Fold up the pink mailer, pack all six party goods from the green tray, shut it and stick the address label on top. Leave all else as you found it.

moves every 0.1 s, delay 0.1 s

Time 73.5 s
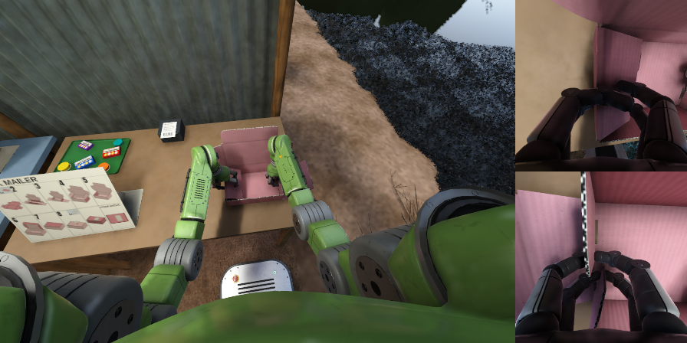C559 R522699356502599489401500483000t518483648i518497637m482507644r482493644e537629288 L463686348512598514599486510000t516529641i518522598m482484647r482540647e448629264

L503506499503499512500
L501504499t500499500
Lt500498499
Lt500497499m500502500
hold
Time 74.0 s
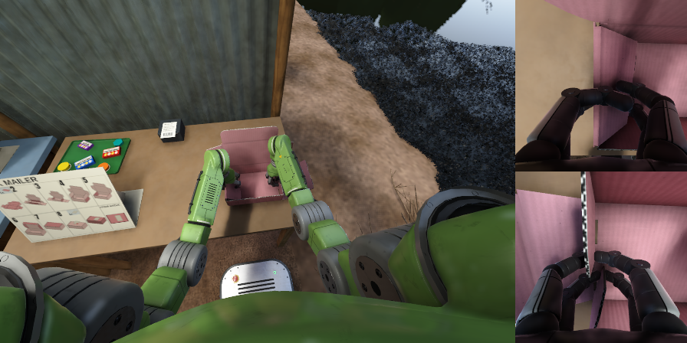C559 R521699356502599489401500483000t518483648i518497637m482507644r482493644e536629288 L463688348499598518599499511000t516528640i518522598m482483647r482540647e451629262

Lt502504500m500504499r500490500
Lt502493498r500489500
Lm500505498
Lt501493499
Lm500505498r500494500
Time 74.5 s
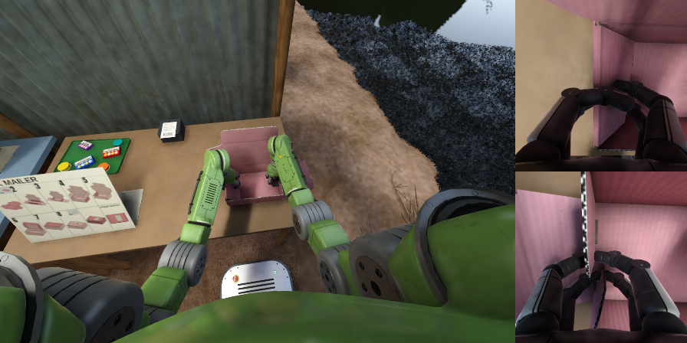C559 R521699356502599489401500483000t518483648i518497637m482507644r482493644e536629288 L463688348499598518599499511000t518523639i518522598m482484647r482535648e451630262

hold
Lm500505498
hold
hold
hold
L500503500500500501500
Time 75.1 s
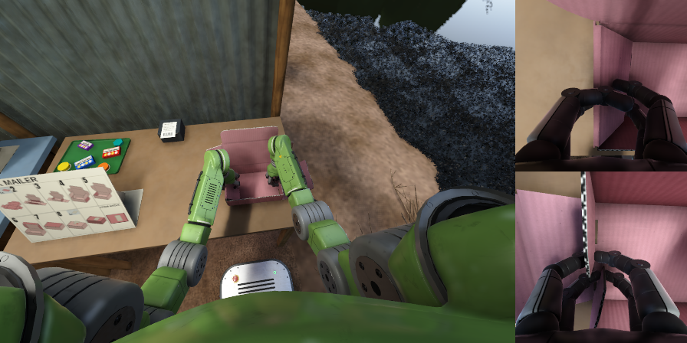C559 R521699356502599489401500483000t518483648i518497637m482507644r482493644e536629288 L463688348499598518599499510000t519522639i518522598m482484646r482534648e451630261

L500505500
L500506499499500502500
L501507499
L501507499499500502500
L501507499500500502500
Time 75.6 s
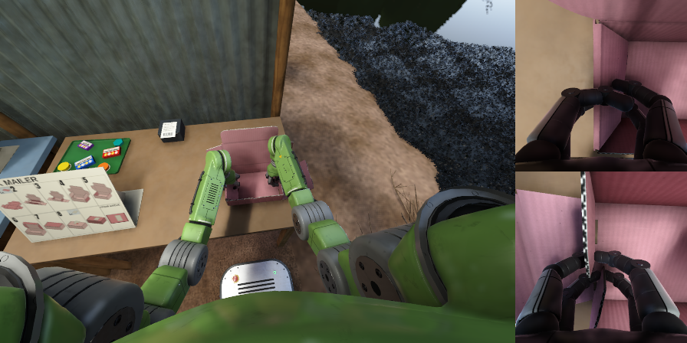C559 R522699356502599489401500483000t518483648i518497637m482507644r482493644e537629288 L463689349497598517599501510000t519522639i518522598m482485646r482531648e451630262

L501508499500500503500m500499501
L501509499499499503500m500498502
L502511499499499503500i500500502m500497502
L502512498499500503500i500500505m500498502
L501514498498500503500i500499507m500501501r500496500
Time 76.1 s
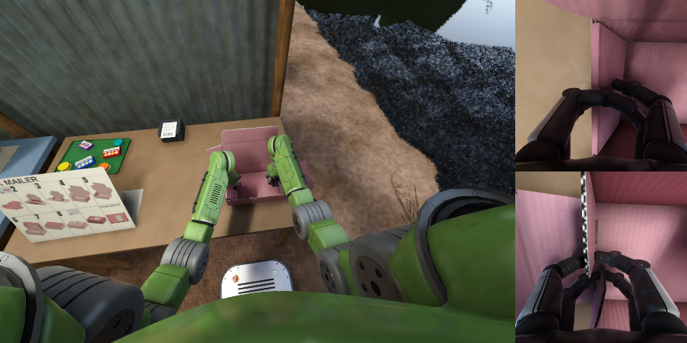C559 R521699356502599489401500483000t518483648i518497637m482507644r482493644e536629288 L464691349493598518599505510000t519522639i518522594m482482647r482531648e452630263

L501515498498500503500t501498500i500498508m500502499
L501515497
L500515497497500501500t501498500i500498506m500503498
Li500498507m500504497
Lt501498499m500505497
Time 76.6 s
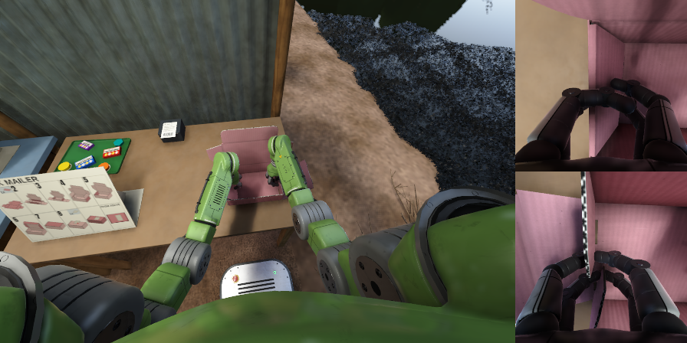C559 R521699357502599490401500483000t518483648i518497637m482507644r482493644e536629289 L465691350489598519599509511000t520520639i518522595m482481648r482529648e453630264

L499514497t501497499i500497508m500507497
L498508496497500497500m500509497
L496502496498500494500t501496499i500496509m500511497
L496499496498500493500
Ri500501502m500495499r500505500 L496496497499500494500i500499502m500504500r500497500
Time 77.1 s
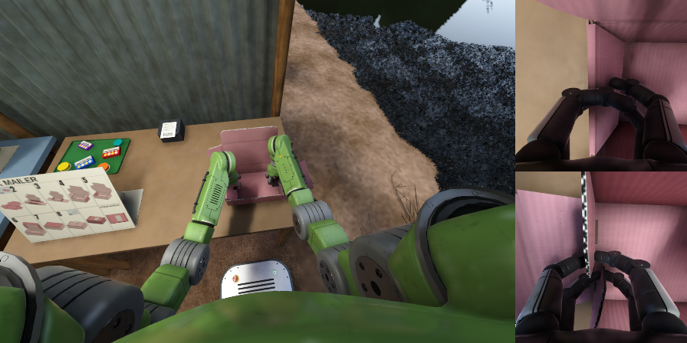C559 R521699356502599489401500483000t518483648i518497637m482507644r482493644e536629288 L464690349494598518599504510000t521518638i518522596m482482647r482529648e452630262

Ri500501503m500490497r500508499 Lm500505499r500495499
Rm500489496 Lm500506498r500494499
Ri500498501m500487494r500511496 L500499499i500501499m500506498r500493500
Ri500494498r500513494 Lm500507497
Ri500491495r500513493 Lt500497499
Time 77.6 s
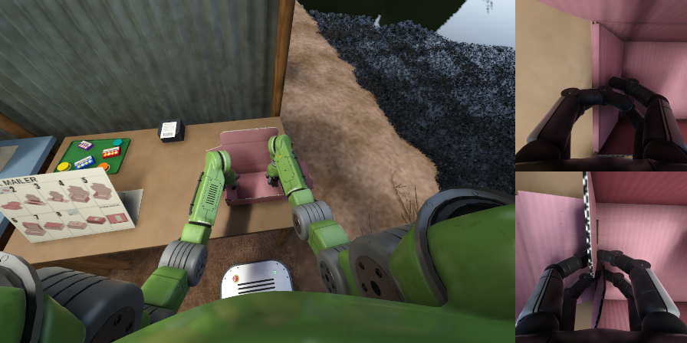C559 R522699356502599489401500483000t518485647i518501642m482508645r482493645e536629287 L464690348498598517600500510000t522517638i518522598m482483647r482527648e451630261

Ri500490493 Lt497492500m500507496r500490498
Lt497488501r500486496
Lm500506497
Ri500498498m500495498r500505498 Lt499491499m500506498r500492498
Ri500497497m500491496r500508496 Lm500506499r499496499
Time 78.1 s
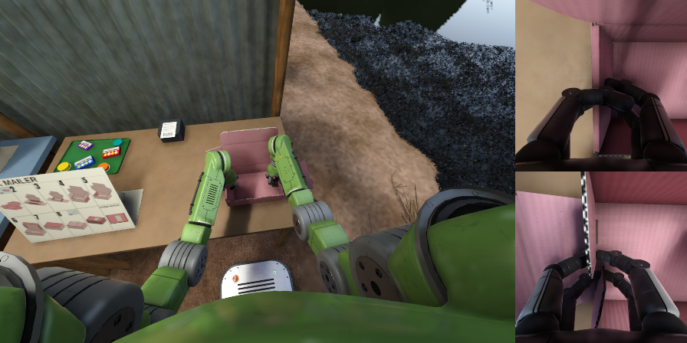C559 R521699356502599489401500483000t518484647i518499640m482507645r482493645e537629287 L464689348498598517600500510000t519510641i518522598m482483646r482516646e451630261

Ri500495496m500488495r500512495 Lt500493497m500507499r499497499
Ri500492495m500487494r500513494 Lm500508500r499496499
Ri500490493r500513493
Ri500488492m500487493
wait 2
Ri500497499m500492498r500506498 L499504499500499501500
Ri500495498m500491497r500510497 L500507499500499503500
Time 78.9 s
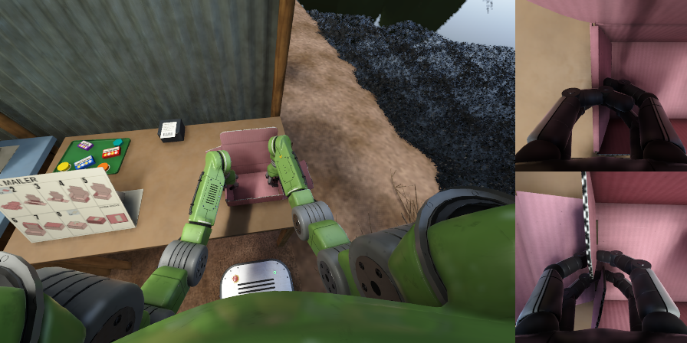C559 R521700355502599489401500483000t518485647i518500639m482508644r482493644e536629287 L464689348498598517600500510000t519509641i518522598m482483648r482514646e451630261

Ri500493498m500491498r500510497 L500508499499500504500
Ri500490496m500490497 L500509499499500503500m500500498r500498499
Ri500489495m500489496r500512495 L501510499499499502500i500499501m500498498r500495498
Ri500488492m500487494r500513493 L501512498499499502500i500498502m500497498r500493497
L500514498499500503500i500498504m500501498r500492497
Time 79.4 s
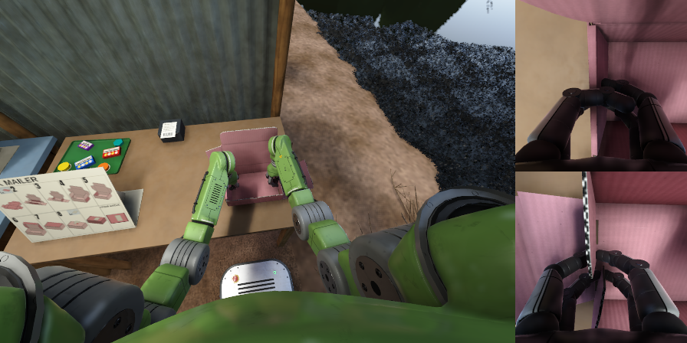C559 R521699356502599490401500483000t518484647i518499641m482507645r482493645e536629288 L464691349493598517599505510000t519506639i518523595m482481647r482511644e452630263

L500515498498500504500i500497508m500505498r500492497
Ri500499498m500493497r500507497 L501516497498500504500m500510498r500493497
Ri500499497m500489494r500510495 L501517497497500503500
Rm500487493r500513494 L501517497497500503500i500501502m500506500
Ri500495495 L501518497496500504500t499496500i500502503m500509500
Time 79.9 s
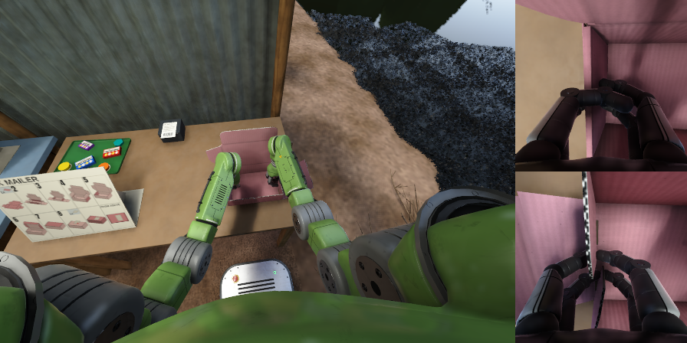C559 R521700357502599490401500483000t518485647i518500640m482507645r482492645e536629289 L465691350487597519599512510000t519504639i518521596m482479647r482507643e453630265

Ri500491494r500513493 L501517497496500504500t498494500i500503502
Ri500489494m500487493 L501516496496500504500m500512498
L500516496497500502500t498494499i500502503m500514496
Ri500497500m500495499r500505499 L499514496m500514496
Ri500495499m500492497r500510497 L497512496498500496500
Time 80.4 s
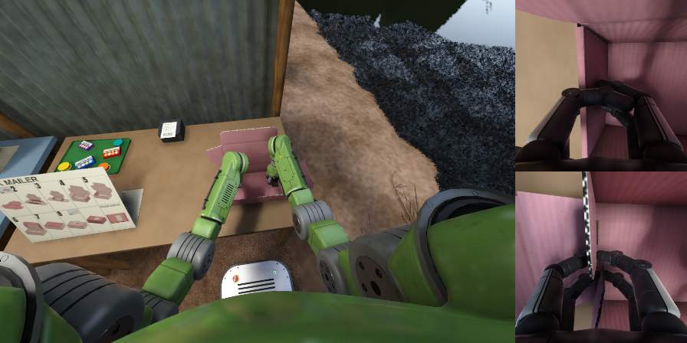C559 R521700356502599490401500483000t518485647i518500639m482507644r482493644e536629288 L466692350479596518598520510000t517500639i518521596m482477649r482504641e455629266

Ri500493498m500490496 L495508495498500493500
Ri500491497m500488495r500511496 L493506495498500491500
Ri500490496r500512495 L492504496499499490500
Ri500489494m500487494r500513494 L493504496499499492500
Ri500489492
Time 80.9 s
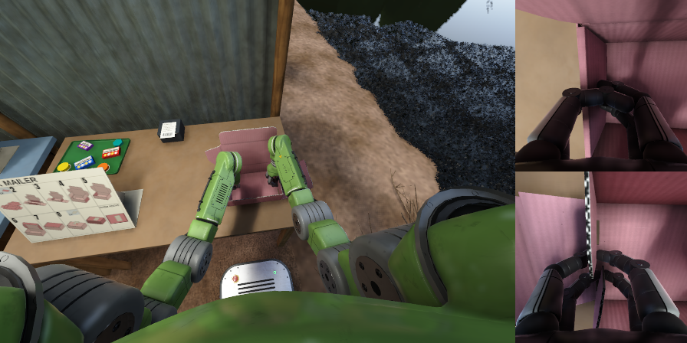C559 R521699356502599489401500483000t518485647i518499641m482507645r482493645e536629288 L465691349488598517599511509000t516501640i518522596m482476649r482505642e453630264

R500501499
hold
hold
L494501495500498497500
L493497494500498495500
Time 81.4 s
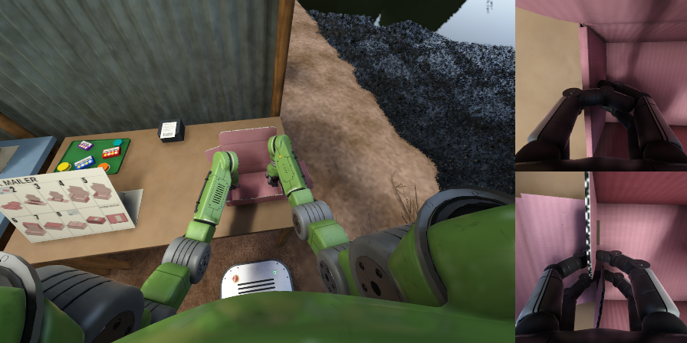C559 R521699356502599489401500483000t518485647i518499640m482507645r482493645e536629288 L464691349490598517599508509000t516502641i518522596m482477649r482505642e452630263

L493493495500498493500i500499501
L495491498500499494500i500499501m500512496
L497493499500499496500t500492496i500499502m500511497
Li500499503
Li500500504
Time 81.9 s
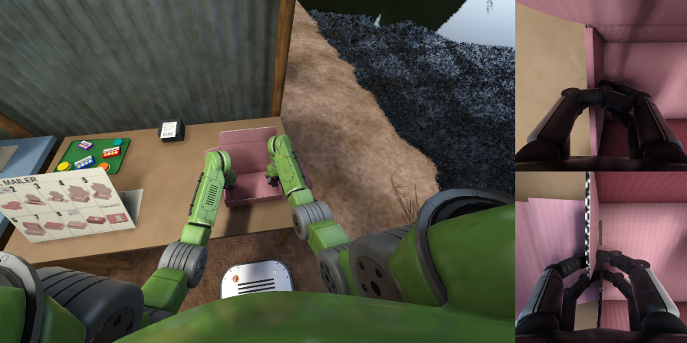C559 R521699355502599489401500483000t518485647i518499640m482507645r482493645e537629287 L463689347498598517599500511000t516503642i518521597m482479649r482506643e451630260

hold
hold
Lt503490494i500501500m500510497r500488493
Lt504488493m500513496
Li500502500
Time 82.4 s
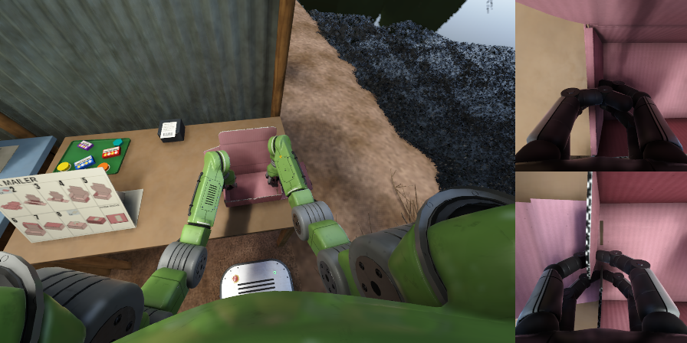C559 R521699355502599489401500483000t518485647i518499640m482507645r482493645e536629287 L463689347498598517599500511000t517502641i518521597m482478649r482504642e451630260

Li500503500m500514496r500490495
Lt500490495m500515495
Li500504500m501515495
Lm501515495r501491495
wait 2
L500502499500499502500
L500505499500498503500
L500505499500499501500
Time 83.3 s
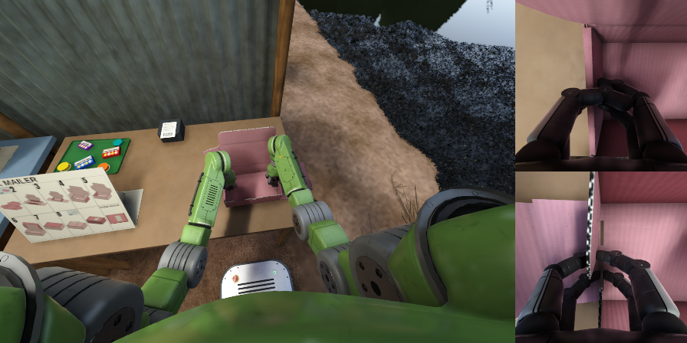C559 R521699355502599489401500483000t518485647i518499640m482507645r482493645e536629287 L463689347496598517599502512000t519500641i518521598m482477649r482503641e451630260

L499502499500499497500i500500499
L498499498501499491500i500501498
L497498498501499486500i500501498
L496497499502500484500i500502498m500517495r500493496
L496497499502500485500i500503498
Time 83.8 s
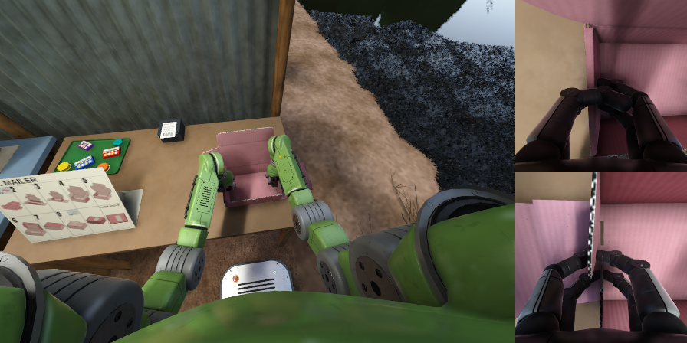C559 R521699356502599489401500483000t518485647i518499640m482507645r482493645e536629287 L463690347509598518599489512000t519500641i518520597m482476649r482502641e449631259

L497497499502499490500i500504498
Li500505498
hold
hold
Lt499488493i500501499m500512498r500488493
hold
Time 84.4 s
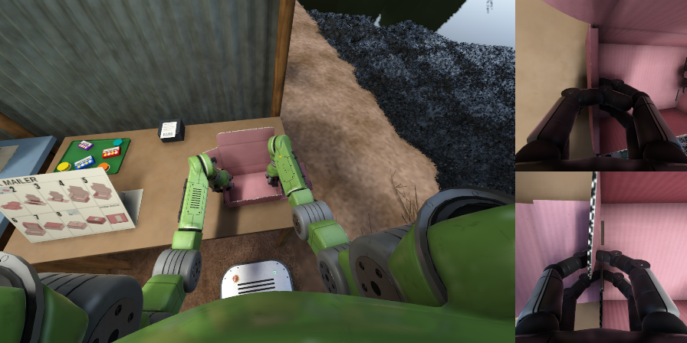C559 R521699356502599489401500483000t518485647i518499640m482507645r482493645e537629287 L463689347519596520597478512000t519501642i518521598m482475649r482502641e447632257

Li500501498
Lm500514497
Li500504497r500490494
Lt500490494i500505497
Li500506498m500515497
hold
